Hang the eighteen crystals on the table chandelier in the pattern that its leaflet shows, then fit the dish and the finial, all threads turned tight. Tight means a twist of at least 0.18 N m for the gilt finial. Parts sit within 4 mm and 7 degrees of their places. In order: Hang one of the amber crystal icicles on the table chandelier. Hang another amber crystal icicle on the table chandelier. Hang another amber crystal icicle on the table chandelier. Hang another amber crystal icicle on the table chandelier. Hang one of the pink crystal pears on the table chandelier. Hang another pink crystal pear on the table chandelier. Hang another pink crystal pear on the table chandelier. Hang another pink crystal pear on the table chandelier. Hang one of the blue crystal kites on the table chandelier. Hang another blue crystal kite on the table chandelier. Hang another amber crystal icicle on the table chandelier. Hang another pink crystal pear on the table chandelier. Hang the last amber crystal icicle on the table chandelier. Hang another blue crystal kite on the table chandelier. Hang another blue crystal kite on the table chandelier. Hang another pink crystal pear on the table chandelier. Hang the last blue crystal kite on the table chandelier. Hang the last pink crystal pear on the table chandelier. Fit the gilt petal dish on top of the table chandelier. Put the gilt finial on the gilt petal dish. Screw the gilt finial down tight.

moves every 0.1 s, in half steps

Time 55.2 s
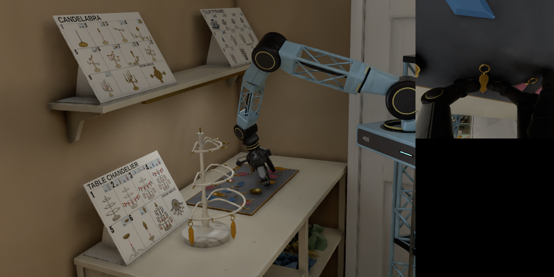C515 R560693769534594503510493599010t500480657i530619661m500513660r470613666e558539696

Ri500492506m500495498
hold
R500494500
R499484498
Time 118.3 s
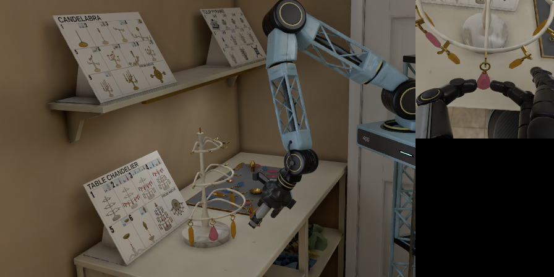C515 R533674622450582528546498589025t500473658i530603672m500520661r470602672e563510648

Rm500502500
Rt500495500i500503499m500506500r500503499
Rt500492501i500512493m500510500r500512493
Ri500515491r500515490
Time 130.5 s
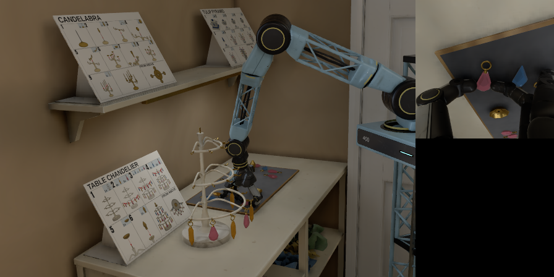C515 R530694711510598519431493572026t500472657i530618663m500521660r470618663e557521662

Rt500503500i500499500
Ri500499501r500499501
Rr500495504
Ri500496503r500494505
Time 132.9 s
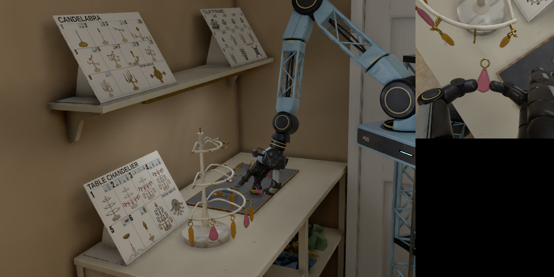C515 R543668675460591485459497591022t500474658i530605672m500519660r470595676e598497716

R495490464490502516500
R496494479
R498498492496500505500i500503498m500491496r500499500
R498498496t500504498m500494497
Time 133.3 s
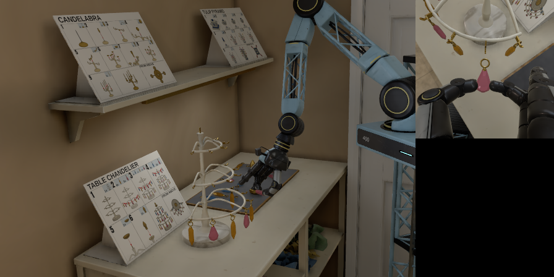C515 R542667670454587482460498592022t500474658i530605672m500519660r470595676e600501721

Rt500503498i500504497m500496498r500502499
Ri500506496r500505498
R496502497r500506497
R488500495497498504500t500503499i500507495r500505497
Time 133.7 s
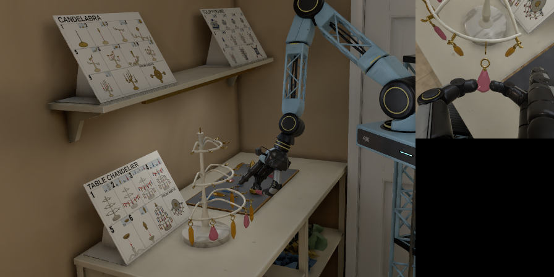C515 R542667670453586481460498592022t500474658i530607671m500519660r470598675e600501722

R481502494496496509500
R479504495494496514500m500495498r500503499
R482508496491496518500t500504498m500494497r500501500
R486512494490498521500i500503498m500493497r500497502
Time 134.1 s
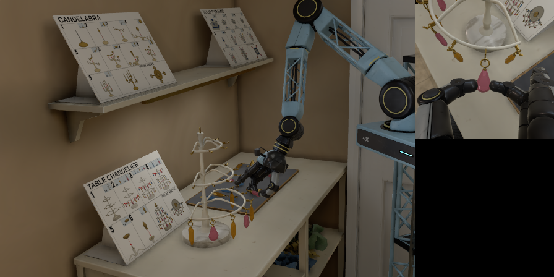C515 R538667668447581477457498590022t500474658i530607671m500519660r470602673e602509731

R487516496489500523500t500505498i500502499m500492497r500495503
R488520495488502524500t500506497m500491496r500494503
R491520496488502524500i500501499
R494518496489502522500m500490495
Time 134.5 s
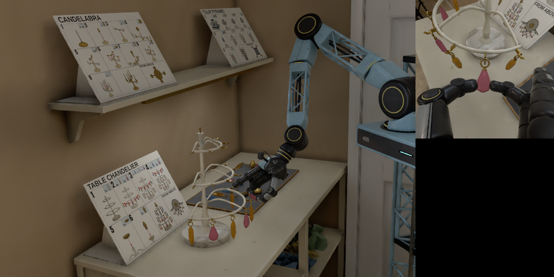C515 R535671667435570471458498591022t500474658i530608670m500519660r470596676e607528748

R493514495490502516500
R493510495494500510500i500497502r500499500
R494506496496500506500i500496503
Rt500505498m500492497r500499500
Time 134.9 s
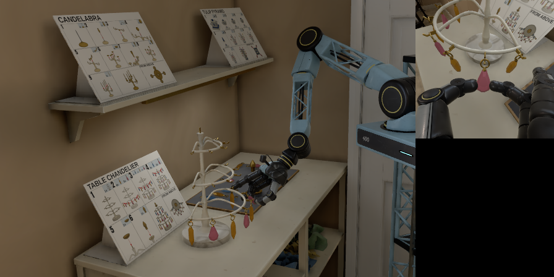C515 R533673666430564469458499591022t500474658i530606671m500519660r470595676e611539755

R502500499t500503499i500499500m500495498
Ri500504497m500496498r500503499
Ri500506496r500505498
Rt500502499i500506496m500497499r500503499
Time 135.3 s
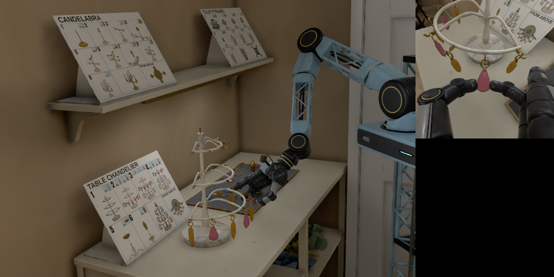C515 R534673666429563468459499591022t500474658i530604673m500519660r470597675e611540756

Rt500501500i500501499m500499500r500498500
Rt500499500i500498501m500501500r500496501
Rr500497501
Rt500498500m500501500
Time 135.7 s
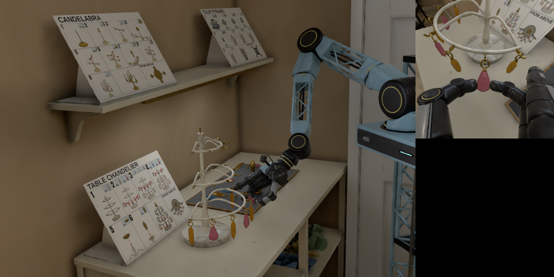C515 R534673666429563468459499591023t500473658i530600675m500520661r470595676e611540756

Rm500502500
Rt500496500i500507496m500505500r500504499
Rt500493500m500509500r500513493
Rt500492500i500513491m500510499r500517491
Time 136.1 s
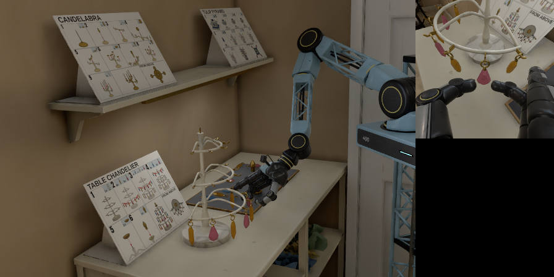C515 R534673666429563468459499591031t500470658i530603673m500524661r470599674e611540756

Rt500495500i500517488r500516490
Rt500498500i500512491r500515490
Ri500511492m500502500r500513490
Ri500505496r500510492
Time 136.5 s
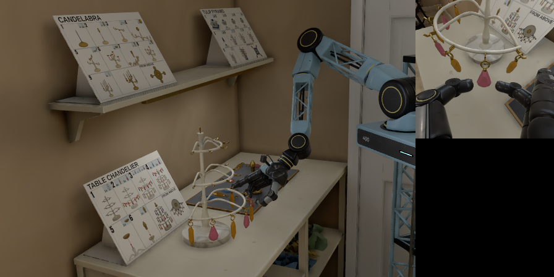C515 R534673666429563468459499591043t500466658i530615666m500531660r470618662e611540756

Ri500505496r500506495
Ri500505496
Rr500502499
Ri500505496
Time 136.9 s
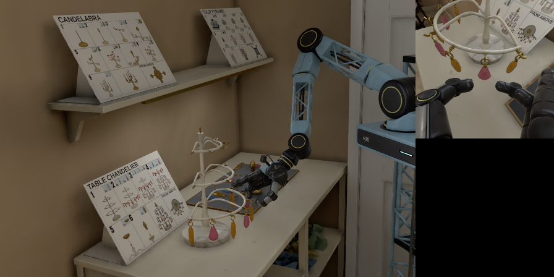C515 R534673666429563468459499591043t500466658i530619662m500531660r470624657e611540756

Ri500505495
hold
Ri500504496
hold
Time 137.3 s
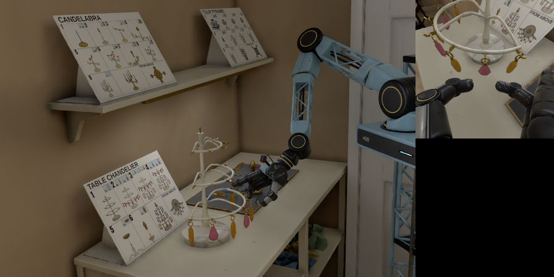C515 R534673666429563468459499591043t500466658i530620661m500531660r470625657e611540756

hold
hold
hold
Ri500505496
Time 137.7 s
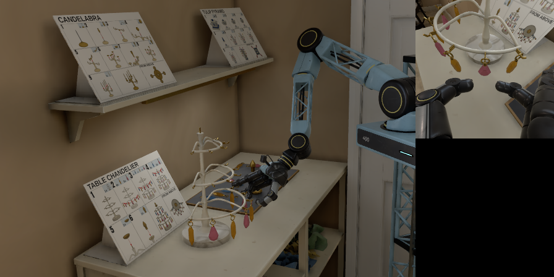C515 R534673666429563468459499591043t500466658i530621660m500531660r470625657e611540756

hold
hold
Ri500501499
hold
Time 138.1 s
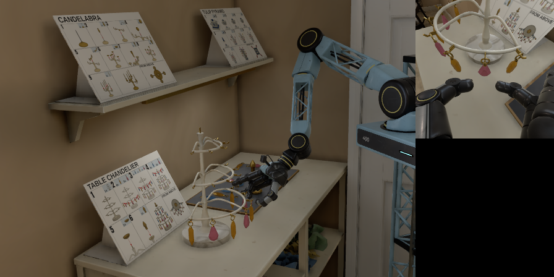C515 R534673666429563468459499591043t500466658i530625657m500531660r470625657e611540756

hold
hold
hold
hold
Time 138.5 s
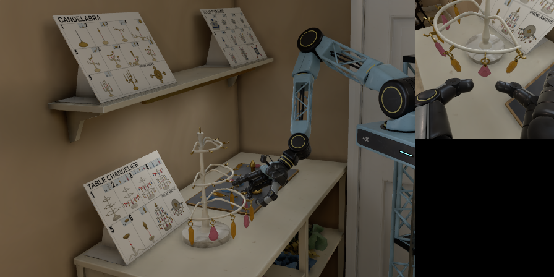C515 R534673666429563468459499591043t500466658i530625657m500531660r470625657e611540756

hold
hold
hold
hold
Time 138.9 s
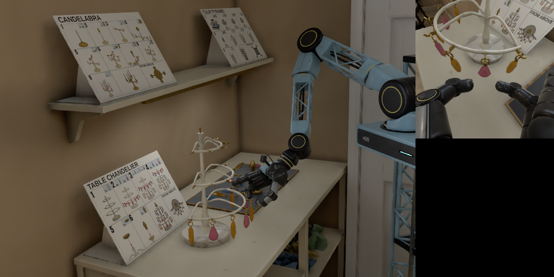C515 R534673666429563468459499591043t500466658i530625657m500531660r470625657e611540756

hold
hold
hold
hold
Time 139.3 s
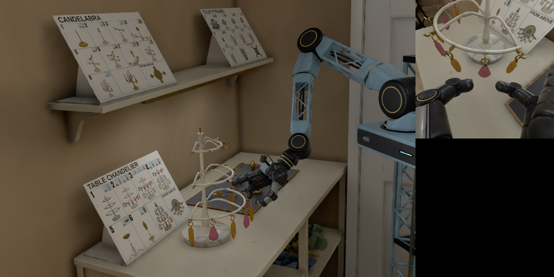C515 R534673666429563468459499591043t500466658i530625657m500531660r470625657e611540756

R505494502
R513488507
R520480521502502495500
R523476537504502489500
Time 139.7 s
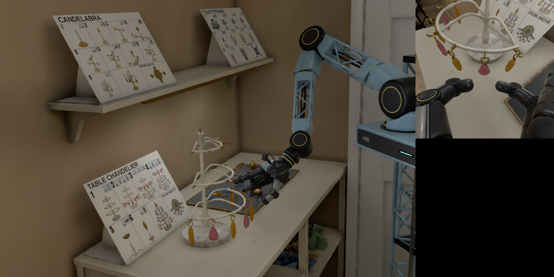C515 R536671668430564469459499591043t500466658i530625657m500531660r470625657e614536756

R523476562508504485500
R521482586510506479500
R518484610512508476500
R518486623511510474500
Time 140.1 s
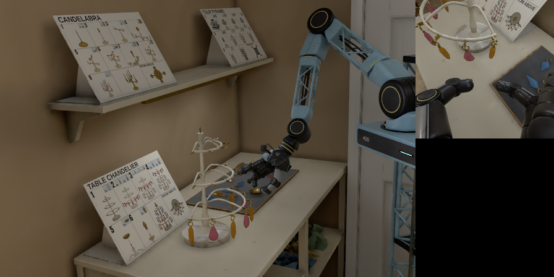C515 R541667685438574476463499593043t500466658i530625657m500532660r470625657e622518750

R520488631511510474500
R521492633510510475500
R519494634511508477500
R519496634510508479500
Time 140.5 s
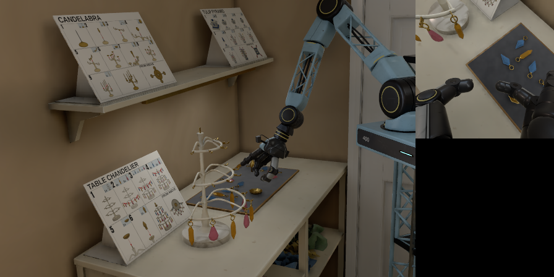C515 R545666712450585485469498595043t500466658i530625657m500532660r470625657e629504744

R521496633510508479500
R523498634508506480500
R522500632508506480500
R521502635509506482500
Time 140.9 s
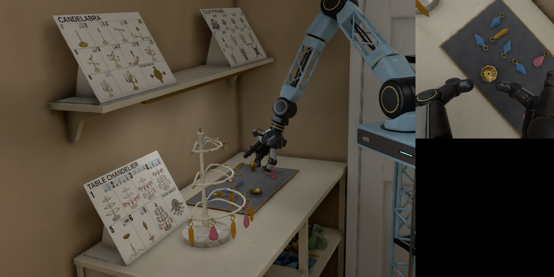C515 R550665740461592491473498596043t500466658i530625657m500532660r470625657e633501742

R520504633507504483500
R522508632507502483500
R523510634507502483500
R520512631508502485500
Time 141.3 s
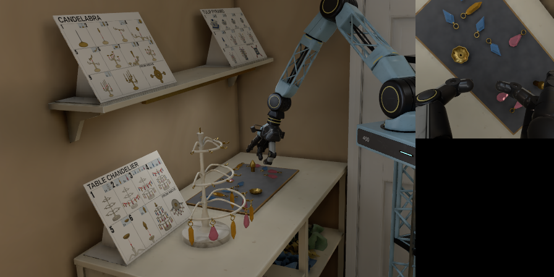C515 R555667767472596496475497597043t500466658i530625657m500532660r470625657e632503744

R519516630506502486500e490538525
R518520632506500486500e489546530
R516524633508498485500e482554531
R510528630509498487500e472560530
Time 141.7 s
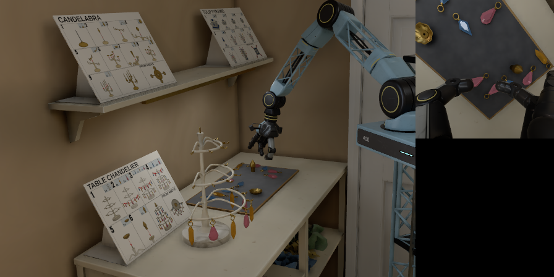C515 R559670794482598499474496597043t500466658i530625657m500532660r470625657e631513750

R504536626508498485500e461570529
R498542624509498482500e451582527
R488550618511498481500e438594523
R479554605511498481500
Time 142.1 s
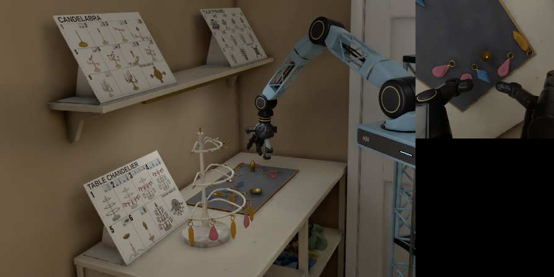C515 R560678820493600503472495596043t500466658i530625657m500532660r470625657e622530757

R475546580509500482500
R475538553508500485500
R481524530506500490500
R489514514506500495500
